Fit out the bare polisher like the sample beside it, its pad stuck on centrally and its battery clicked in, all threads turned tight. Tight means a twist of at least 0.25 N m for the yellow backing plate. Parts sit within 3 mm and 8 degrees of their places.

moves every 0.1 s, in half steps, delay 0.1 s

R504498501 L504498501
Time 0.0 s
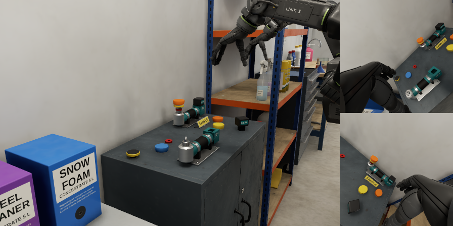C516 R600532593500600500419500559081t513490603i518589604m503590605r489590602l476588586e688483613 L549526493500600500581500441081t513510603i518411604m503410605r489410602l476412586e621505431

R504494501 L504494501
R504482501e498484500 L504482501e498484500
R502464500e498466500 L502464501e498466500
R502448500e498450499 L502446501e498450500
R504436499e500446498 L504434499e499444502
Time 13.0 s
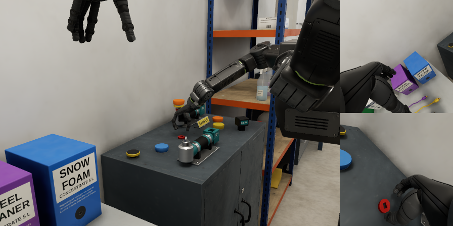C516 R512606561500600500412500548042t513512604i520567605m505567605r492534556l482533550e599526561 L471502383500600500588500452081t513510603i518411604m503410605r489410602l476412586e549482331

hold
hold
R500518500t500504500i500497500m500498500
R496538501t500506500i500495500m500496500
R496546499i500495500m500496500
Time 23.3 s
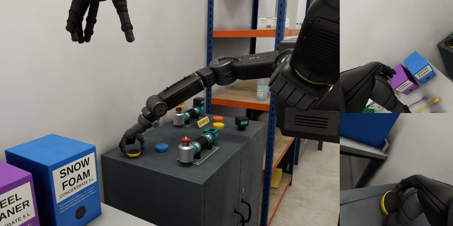C516 R463612513500600500400500492049t513506605i520568606m505569605r492534555l482533550e552537531 L471502383500600500588500452081t513510603i518411604m503410605r489410602l476412586e550481331

R506472500t501518498i499495499m500492498
R514448496t501516498i499493499r500500497
R535422488t501516498i499491499m500491498l501500498
R561412479500498500500r500500498
R585416470r500500498l500500498e550420556
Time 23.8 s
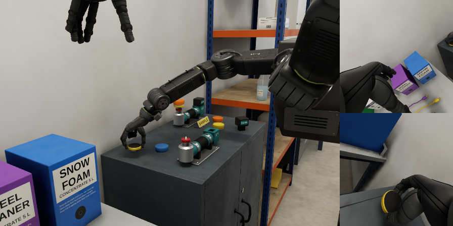C516 R466603511499600500400499492046t513510604i520568605m505568605r492534552l483533547e554532534 L471502383500600500588500452081t513510603i518411604m503410605r489410602l476412586e550481331

R601428465r500500498l500500498
R611438460
R614444458r500500498l500500498
R616446457
R616448457499498497500e558462535
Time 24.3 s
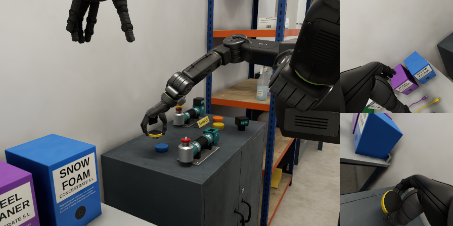C516 R487588503499600501400499491046t513510604i520568605m505568605r492534550l482533545e567518546 L471502383500600500588500452081t513510603i518411604m503410605r489410602l476412586e550482331

R616452457t500516498r500501498l500501499e554468530
R614460458e546472521
R592488466
R567514475
R538522487
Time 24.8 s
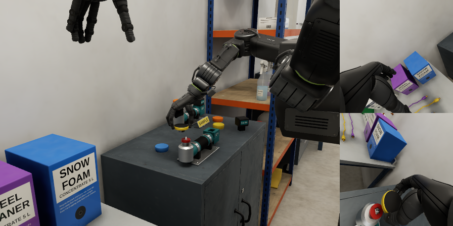C516 R510581494499600500400499490046t513510604i520568605m505568605r492535548l482534543e578512553 L471502383500600500588500452081t513510603i518411604m503410605r489410602l476412586e550482331

R518514495
hold
hold
hold
hold
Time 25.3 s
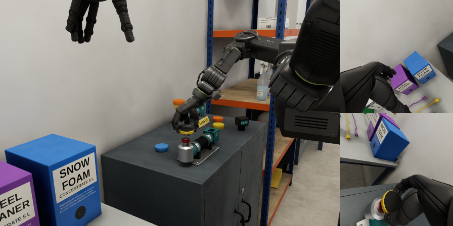C516 R513583493500600500400500490046t513510604i520568605m505568605r492535548l482534543e579514553 L471502383500600500588500452081t513510603i518411604m503410605r489410602l476412586e550482331

R500500500
R500502500
R501506498
R503510499
R503512499
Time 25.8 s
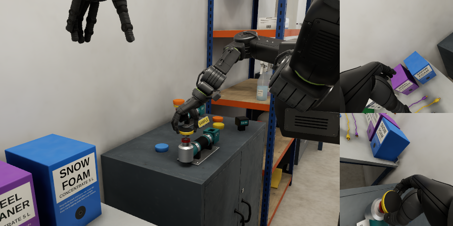C516 R513584493500600500400500490046t513510604i520568605m505568605r492535548l482534543e578514553 L471502383500600500588500452081t513510603i518411604m503410605r489410602l476412586e550482331

R504512501
R504510501
hold
hold
hold
R504502501500528500500
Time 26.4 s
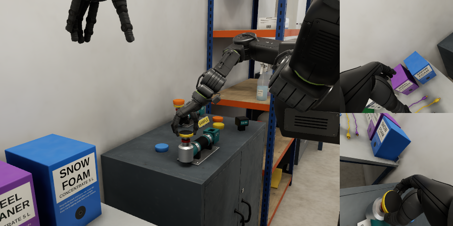C516 R513586493500600500400500490046t512510604i520568605m505568605r492535548l482534543e578516553 L471502383500600500588500452081t513510603i518411604m503410605r489410602l476412586e550482331

R504504501500558500500e464514480
R504504499500598500500e432498457
R504504499500624500500t503515498r500501499l500501499e399454420
R503504499500640500500e382408377
R504502501503646499500e387386347
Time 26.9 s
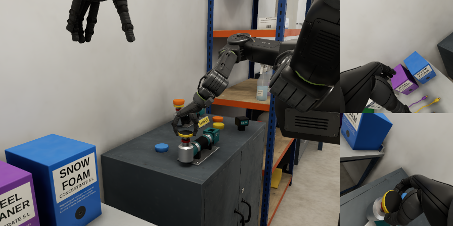C516 R513587493500600499407501538045t511510604i520569605m506568605r492535547l482535543e568515547 L471502383500600500588500452081t513510603i518411604m503410605r489410602l476412586e550482331

R504502501504648499500e407396336
R504500501504640499500e432426351
R504500499504600501500
R504500501502552501500e480486450
R504502501
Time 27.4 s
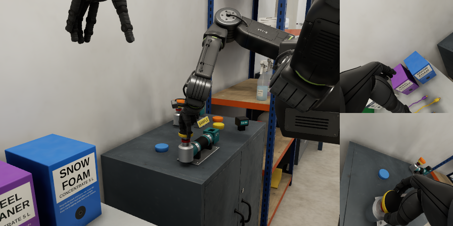C516 R513587493500600500483500599046t512510604i520568605m505568605r492535547l482535542e550496518 L471502383500600500588500452081t513510603i518411604m503410605r489410602l476412586e550482331

R504502501500504500500
hold
hold
R502502507t501512499i500494500m499494499e501496496
R495502515500498500500t501504500i500498500m500498500e503492497
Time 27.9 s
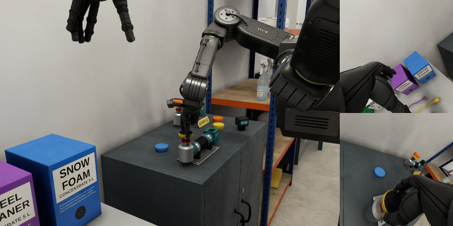C516 R513587493500600500491500600046t513510604i520568605m506567605r492535547l482535542e549495516 L471502383500600500588500452081t513510603i518411604m503410605r489410602l476412586e550481331

R472504523500484500500t500499500i500501500m500501500e502496501
R448506532500466500500i500503500m501503500e503502509
R446506546500454500500t502502500i500504500m500504500e510502522
R465506558500450500500t501504500i500504500m500504500e521498538
R500504559502448501500t498504500i500504500m500504500e538500566
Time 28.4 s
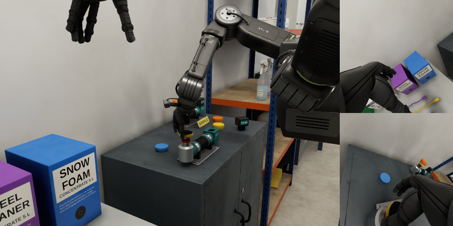C516 R506587497500600500475500597056t515501604i520569605m506569605r492535547l482535542e550494517 L471502382500600500588500452081t513510603i518411604m503410605r489410602l476412586e549481331

R530502549501448503500t494504500e547510582
R553502523501448503500m500501500e548508574
R563504495500446500500e537500547
R549504459500446500500t486488500e515496513
R519502433502446501500t491483500
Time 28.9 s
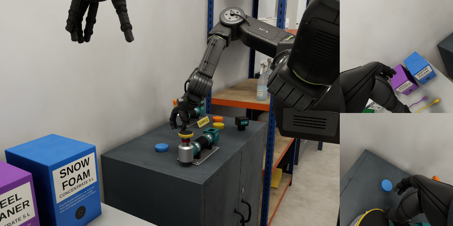C516 R509587506500600500442500581042t515518604i520573605m506572605r492535547l482535542e560494532 L471502384500600500588500452081t513510603i518411604m503410605r489410602l476412586e550482331

R482500423502448501500t496486499
R455500429500448500500t501490499e481526494
R439500455500448500500t506495500e493544521
R437500486499450502500t508501501e506548535
R449500522499450502500t507506501e527546555
